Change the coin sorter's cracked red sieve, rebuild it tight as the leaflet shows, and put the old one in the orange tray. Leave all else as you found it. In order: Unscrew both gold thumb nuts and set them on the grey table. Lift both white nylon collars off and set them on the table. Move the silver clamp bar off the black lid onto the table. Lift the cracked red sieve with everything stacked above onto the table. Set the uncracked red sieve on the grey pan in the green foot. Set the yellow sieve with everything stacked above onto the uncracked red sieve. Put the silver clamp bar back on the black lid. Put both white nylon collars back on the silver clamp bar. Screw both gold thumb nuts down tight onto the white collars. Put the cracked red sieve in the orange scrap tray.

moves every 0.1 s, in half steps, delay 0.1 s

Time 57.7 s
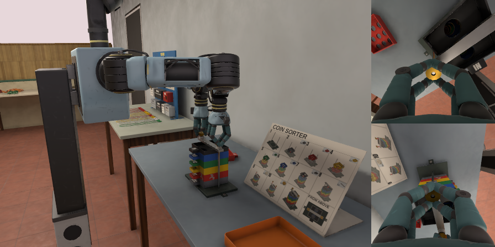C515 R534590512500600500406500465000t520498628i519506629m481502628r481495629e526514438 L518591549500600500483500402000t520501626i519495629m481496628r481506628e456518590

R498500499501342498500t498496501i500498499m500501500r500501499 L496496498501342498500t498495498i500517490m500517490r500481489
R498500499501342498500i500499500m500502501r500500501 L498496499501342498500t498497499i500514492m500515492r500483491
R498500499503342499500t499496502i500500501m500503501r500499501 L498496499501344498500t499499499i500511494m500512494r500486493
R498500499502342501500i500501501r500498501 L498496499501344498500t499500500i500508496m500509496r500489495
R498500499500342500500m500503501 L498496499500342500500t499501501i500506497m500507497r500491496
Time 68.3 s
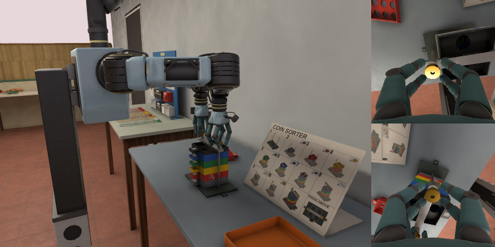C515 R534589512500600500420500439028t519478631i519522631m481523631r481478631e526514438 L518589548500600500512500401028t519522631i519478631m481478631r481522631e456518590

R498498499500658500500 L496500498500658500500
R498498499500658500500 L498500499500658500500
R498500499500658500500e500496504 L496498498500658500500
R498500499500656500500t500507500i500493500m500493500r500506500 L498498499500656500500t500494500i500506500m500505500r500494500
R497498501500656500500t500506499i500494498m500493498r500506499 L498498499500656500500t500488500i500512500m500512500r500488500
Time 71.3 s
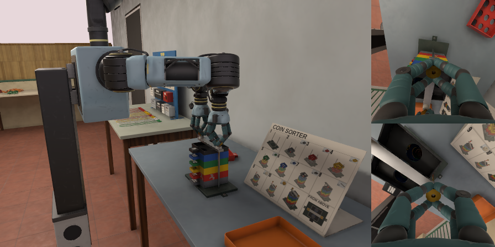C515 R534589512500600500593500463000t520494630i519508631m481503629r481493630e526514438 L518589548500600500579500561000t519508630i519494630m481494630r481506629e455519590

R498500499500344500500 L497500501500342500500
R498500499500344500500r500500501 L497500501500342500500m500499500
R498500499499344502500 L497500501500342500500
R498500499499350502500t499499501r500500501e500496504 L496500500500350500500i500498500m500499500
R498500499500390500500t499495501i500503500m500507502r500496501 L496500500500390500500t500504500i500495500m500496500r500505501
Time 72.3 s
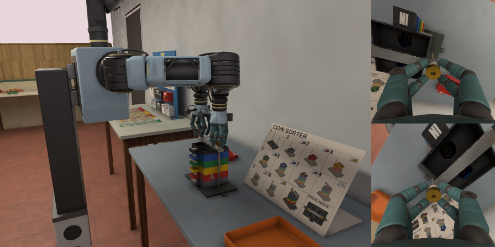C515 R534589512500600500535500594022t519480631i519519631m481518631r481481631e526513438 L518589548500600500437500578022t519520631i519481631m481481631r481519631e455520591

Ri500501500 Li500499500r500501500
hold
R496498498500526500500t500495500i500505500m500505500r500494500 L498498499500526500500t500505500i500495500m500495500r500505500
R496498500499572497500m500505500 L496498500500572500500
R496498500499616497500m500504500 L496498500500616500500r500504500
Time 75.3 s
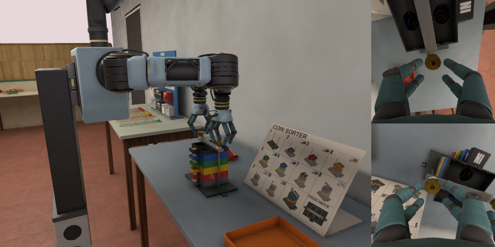C515 R537588515500600500441500581038t519473631i519527631m481527631r481473631e526514441 L517589553500600500401500489038t519527631i519473631m481473631r481527631e453516592

R501498494500538500500t500507500i500493500m500494500r500507500 Lt500489500i500511500m500511500r500489500
R498498499t500502498i500495498m500496498r500504498 Lt500498498i500505498m500504498r500496498
R497500501500504500500t500507496i500487494m500491495r500509495 Lt500493496i500513495m500508496r500492496
Rt500512495i500481492m500485493r500515493 Lt500488494i500520491m500514493r500486493
R496498503500478500500 L494498499500478500500i500519492m500512494r500488494
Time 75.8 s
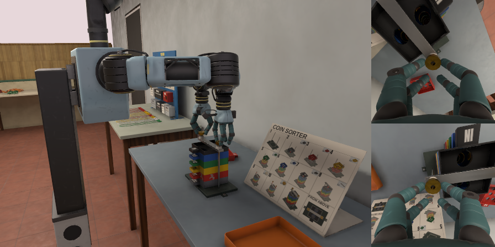C515 R538588513500600500473500596026t519479631i519520631m481516630r481484630e526514440 L519588553500600500403500525026t519521631i519479631m481486630r481514630e455517591

R494498508500440500500t500514495i500481493m500490496r500510496 L487498500500442500500t499486496i500520493m500510496r500490496e496494505
R489498513500404500500m500495498r500505498 L480498499500404500500
R486498515500382500500 L477498498500382500500
R482496514500374500500t500513496 L478498496500374500500
R479498512500372500500 L477498491500372500500
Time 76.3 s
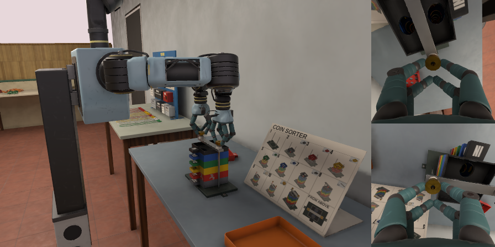C515 R538589515500600500437500577023t519480630i519519631m481506626r481494626e526514441 L517589553500600500401500483023t518519631i519480631m481494626r481506626e453516593

R478498509500370500500 L481498489500370500500
R476498504500370500500e499498506 L483498485500370500500
R475498501500370500500e500492504 L485498484500370500500
R477498498500372500500e500492500 L489498481500370500500
R477498493500372500500 L492498480500370500500
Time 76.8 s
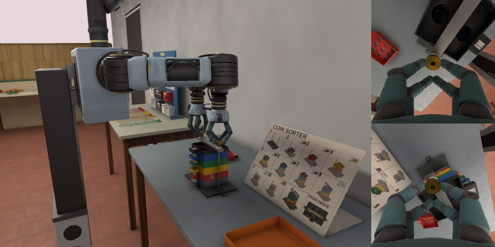C515 R534589516500600500400500498023t519480630i519519631m481506626r481494626e526514443 L514588551500600500452500412023t518519631i519480631m481494627r481506627e452516594

R478498490500372500500 L494498480500370500500
R479498488500370500500 L499498479500370500500i499520492
R483498485500370500500 L502498481500372500500
R486498482500370500500 L507500481500372500500
R489498481500372500500 L508500484500370500500e517498484
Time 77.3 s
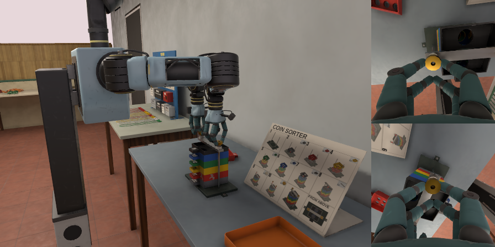C515 R530589515500600500439500420023t519480630i519519631m481506626r481494626e526514441 L514588547500600500539500408023t518519631i519480631m481494627r481506627e454517592

R492498480498372499500 L511498485500370500500e518502482
R494498480498372499500 L514498489501370498500i499520492e518502482
R499498479500370500500 L515498492501370498500i499520492e514506485
R503498479500370500500 L515500496501370498500i498520492e514506485
R507498481500370500500 L516500499500370500500i498520492e511504487
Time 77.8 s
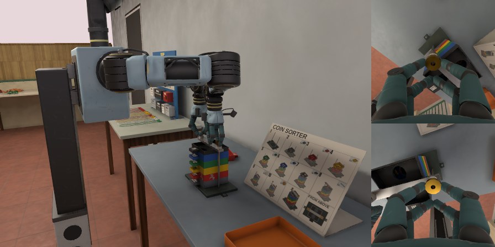C515 R529588511500600500525500403023t519481630i519520631m481506626r481494626e526513437 L517588544500600500596500474023t518519631i519480631m481494627r481506627e457518589

R510498485500370500500 L516498503500370500500i498520492
R513498486500370500500 L514498507500372500500i498520492
R516498490500370500500i501480492 L515498510500372500500t501487496i498520492
R517498493500372500500 L512500512500372500500i498520492
R517498497498372499500 L510500516501370498500i498520492
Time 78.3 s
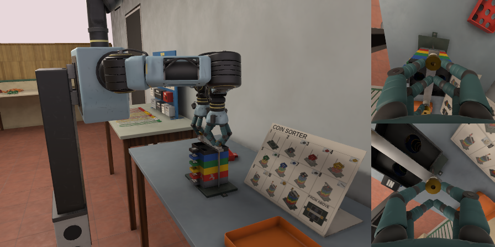C515 R532588508500600500592500460023t519481630i519520631m481506626r481494626e526513434 L521588545500600500581500559023t518519631i519480631m481494627r481506627e458518587

R518498500498372499500e501498507 L507500519501370498500i498520492
R518498504500370500500e502498510 L504498520501370498500i498520492
R513498504500392500500e500498509 L500498518500392500500i498520492
R507500503500430500500e500500509 L498500513500430500500i498520492
L497500505i498520492
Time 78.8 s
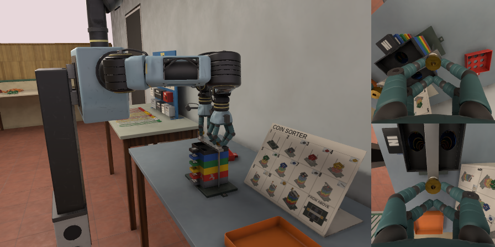C515 R536588508500600500589500545023t519481630i519520631m481506626r481494626e526513434 L522588548500600500505500600023t519520631i519480631m481494627r481506627e458519587

Li498520492
Li498520492
Li498520492
R496498500 L498498499i498520492
R497492501 L498492499i497520492
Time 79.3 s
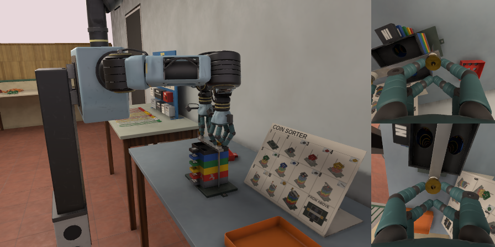C515 R537588508500600500582500557023t519481630i519520631m481506626r481494626e526513435 L523588549500600500490500600023t519520631i519480631m481494627r481506627e458519588

R497484501 L496484498i497520492
R498478499 L496478498i497520492
R496474498 L496474498i497520492
R496468498 L498470499i497520492
R498464499 L497466501i497520492
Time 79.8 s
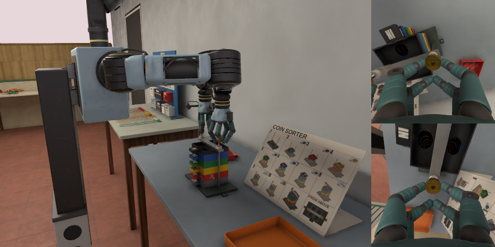C515 R536585508500600500582500557023t519481630i519520631m481506626r481494626e526512434 L523585549500600500491500600023t519520631i519480631m481494627r481506627e458518588

R498468499 L497470501i497520492
R498478499 L497476501i497520492
Li497520492
L496492498i497520492
R498496499i501480491 Li497520492
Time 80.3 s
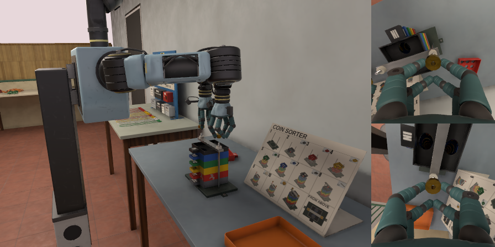C515 R536581508500600500582500557023t519481630i519520631m481506626r481494626e526510434 L523581549500600500491500600023t519520631i519480631m481494627r481506627e457516588

Ri501479491 Li497520492
Ri501480491 Li497520492
Ri501480492 Li497520492
R501498483i501480492 L491498514i497520492
R509498453i501480492 L480498537i497520492
R520502416500508500500i501480492 L465498568500502500500i497520492
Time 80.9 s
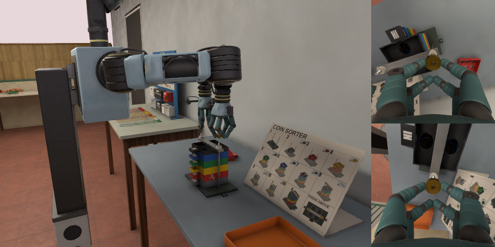C515 R537580507500600500582500557023t519481630i519520631m481506626r481494626e526509433 L522580550500600500491500600023t519520631i519480631m481494627r481506627e457515589

R529508389500524500500i501480492 L452500590500506500500i497520492
R529532383500550500500i501480492 L445516600500518500500i497520492
R525568397500582500500i501480492 L447544597500534500500i497520492
R518604426499608502500i501480492e489534462 L458576579500548500500i497520492
R510628456499622502500i501480492e498546495 L471602557500556500500i497520492e476536513
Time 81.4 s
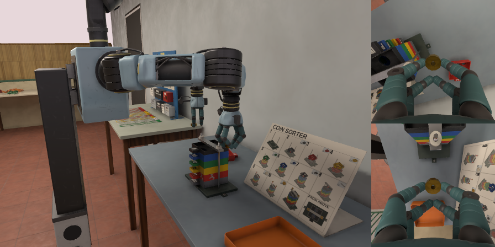C515 R542587487500600501595499530023t519481630i519520631m481506626r481494626e523511416 L513584567501600500502500600023t519520631i519480631m481494627r481506627e446516599

R506640478500626500500i501480492 L484620534500560500500i497520492
R502644492500628500500i502480492 L492626516500560500500i497520491
R499646497501628498500i502480491 L496630505500560500500i497520491
R496646498501628498500i502480491 L496630500503560499500i497520492
R494640499501612498500i502480491 L495630497501560498500t500487495i497520492
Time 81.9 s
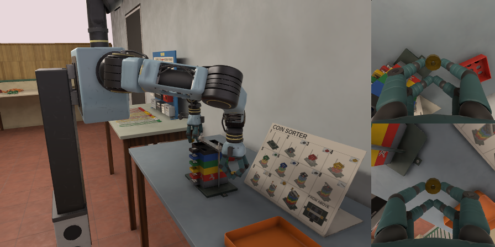C515 R544615483499600500584501445023t519481630i519520631m481506626r481494626e523522418 L511608573499600499542501591023t519520631i519480631m481494627r481506627e443525599

R494628499501582498500i502480492 L496630498501560498500i497520492
R496606500501550498500i502480492 L497622496501550498500i497520492
R497578501i502480492 L496608498501534498500i497520492
R497550501t500506498i501489497m500498499r500502499 L497586496i497520492
Rt499500500i500500499m500501500r500500501 L497562496i497520492
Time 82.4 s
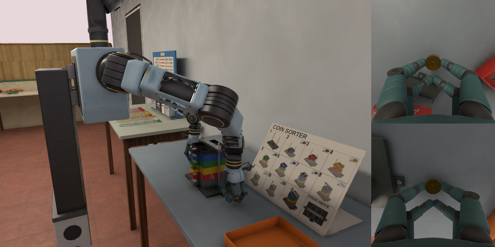C515 R544638483499600500550500413023t519481630i519520630m481506626r481494626e522536425 L511633573499600500571501571023t519519631i519480631m481494627r481506627e447537592

Rt500498500i500502500m500502500r500498500 L499540497t500493498i498510497m500503499r500497499
R497500501501500498500t500496500i500504500m500504500r500496500 L499520497501498498500t500500501i500499500m500499500r500499500
Rt500493500i500506500m500511502r500488502 Lt500502500i500498500m500498500r500502500
Rt500493500i500507500m500514503r500485503 Lt500504500i500497500m500496500r500504500
Rt500497500i500503500m500514504r500486504 Lt500508500i500493500m500488502r500513502
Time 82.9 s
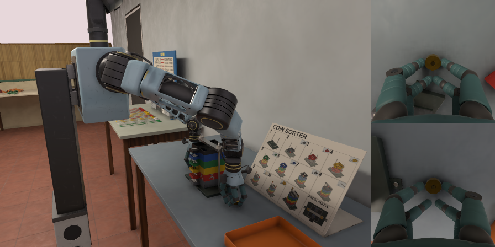C515 R544640483500600500549500413034t519475631i519525631m481513627r481487627e521538427 L511640573500600500571500570028t519521631i519478631m481492627r481507627e449542588

Rm500510503r500490503 Li500493500m500485503r500515503
Rm500507502r500493502 Lt500503500i500497500m500486503r500514503
Lm500490503r500510503
Lm500494502
Lm500496501r500504501
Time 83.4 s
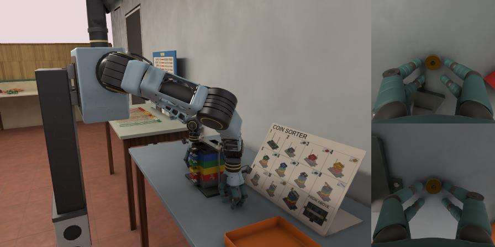C515 R544640483500600500549500413038t519473631i519527631m481526631r481474631e521538427 L511640573500600500571500570039t519527631i519472631m481476631r481524631e449542588

R498494499 L498494499
R498470499 L497468501
R498440499500504500500 L497434501500502500500
R498408499499520502500e510450474 L496398500497506496500e486442544
R498386499498540504500 L496374500495512496500
R498372499497562507500 L496362500492518494500
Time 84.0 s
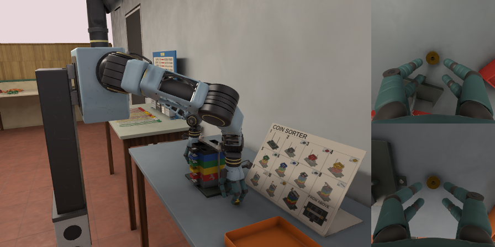C515 R544633483500600500547500412038t519473631i519527631m481526631r481473631e522534424 L511632573501600500572500570038t519527631i519473631m481473631r481527631e447538592

R496366500497580512500 L496356500490522493500
R497364501498590514500 L496356500490524493500
R497366501498594514500 L496354498490524493500
R496366503500594513500 L499356493489524495500
R494368508500596513500 L502360481487524494500
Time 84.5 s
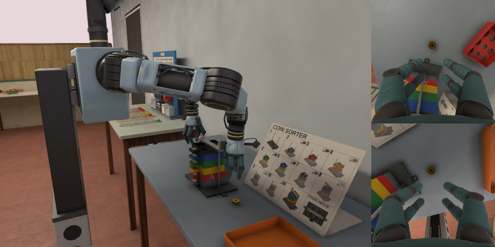C515 R544607483494600501497501400038t519473631i519527631m481526631r481473631e523522416 L510604573506600494581499559038t519527631i519473631m481473631r481527631e439524602

R487376527503596512500e499458488 L512376452487524494500
R479388552505596513500e505460507 L522400422487524494500
R471416579507594512500 L531434393488522497500
R463444600508592511500 L535466380488520497500e565494462
R458472615507584508500 L534492383
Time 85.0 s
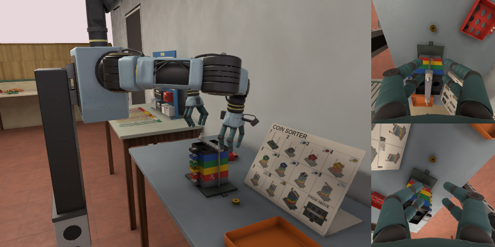C515 R541583490490599510436501423038t519473631i519527631m481526631r481473631e522514413 L514581563509599485589499545038t519527631i519473631m481473631r481527631e440516602

R456488619508572506500 L527506402
R459500604507548503500 L516510434
R464508585
R476508555
R484506532
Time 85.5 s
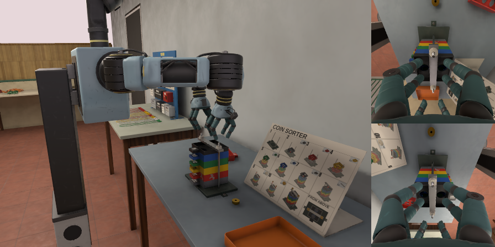C515 R534580512492598518409500459038t519473631i519527631m481526631r481473631e526514427 L519581545508598481592500540038t519527631i519473631m481473631r481527631e450517595

R491504514500500500500
R496502505
hold
hold
hold
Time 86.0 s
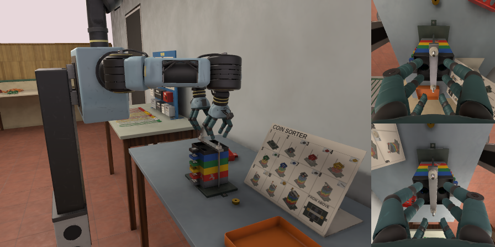C515 R532582516492598518408500460038t519473631i519527631m481526631r481473631e526514431 L519581545508598481592500540038t519527631i519473631m481473631r481527631e450517595

R499518497 L498518499
R499536497 L498536499
R499548497 L499548497
R499546497 L501548498
R499538497 L500540500
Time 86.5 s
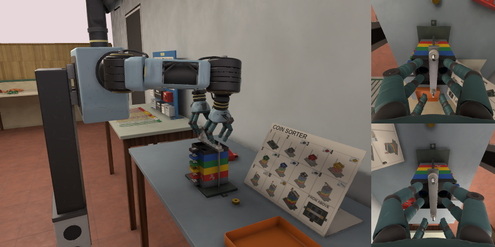C515 R532587516492598518408500460038t519473631i519527631m481526631r481473631e526516431 L519587544508598481592500540038t519527631i519473631m481473631r481527631e450519595

R497530496t500505500i500495500m500495500r500506500 L498532499t500494500i500506500m500506500r500494500
Rt500511500i500489500m500489500r500512500 L498518499t500488500i500512500m500512500r500488500
R496508498502498501500t500511500i500489500m500489500r500512500 Lt500488500i500512500m500512500r500488500
R498502499t500501500i500498500m500498500r500503499 Lt500497499i500506499m500505499r500495499
R498500499500500500500t500504499i500493498m500493498r500508498 Lt500499500i500501500m500504500r500496500
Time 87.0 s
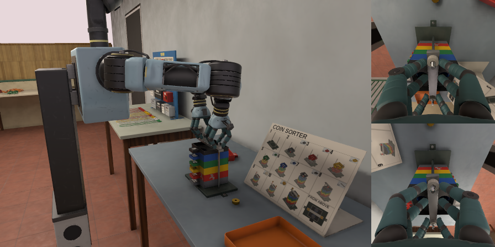C515 R532592516491598519409500459020t519483631i519518631m481517631r481483631e526519432 L520592544508598481592500540019t519517631i519482632m481483631r481517631e451522594

Rt500507498i500488496m500489496r500511496 Lt500496499i500506498m500504499r500496499
R498498499501500498500t500509497i500486495m500487495r500513495 Lt500492498i500510497m500509497r500491497
Rm500490497 Lt500490497i500515495m500512495r500488495
Rt500508497r500505498 L496498498
R498490499500500500500t500508498 L496492498t500490497i500515495
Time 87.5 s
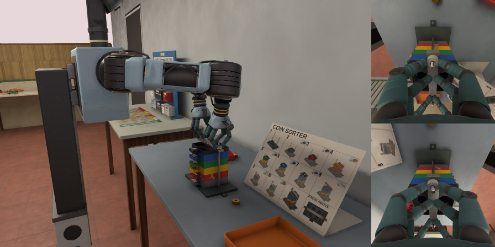C515 R532592516492598519409500459016t519484630i519516630m481507627r481494627e526519431 L520592544508598481592500540017t519516631i519483631m481493628r481507628e451522594

R498482499i500488496 L496482498t500493498i500511497m500500501r500500501
R498472499 L498472499t500496499i500507498m500497502r500503502
R496464498 L498464499
R496460498 L498458499
R496458498 L496456498
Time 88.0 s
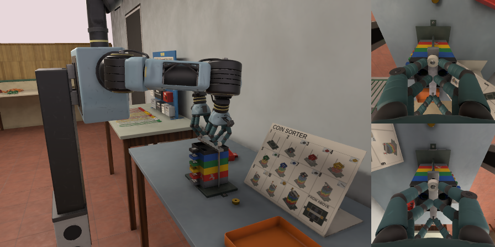C515 R532588516492598519409500459016t519484630i519516630m481507628r481494627e526518431 L520588544509598481592500540018t519516631i519482632m481491629r481509629e451520595

R498464499 L496464500
R498474499 L497474501
L498486499
L498494499500502500500
hold
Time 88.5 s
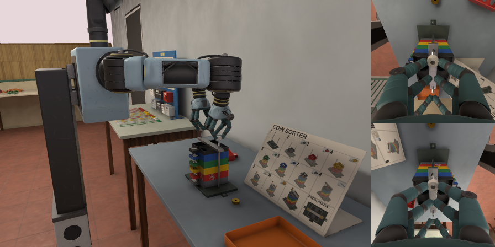C515 R532582516492598519409500459016t519484630i519516630m481507628r481494627e526515430 L520582544509598481591500540018t519516631i519482632m481491629r481509629e450517595

hold
hold
R492498470 L471500515
R486498438 L444498533
R479496401 L412498553
R474498379 L394500564t500495498i500509497
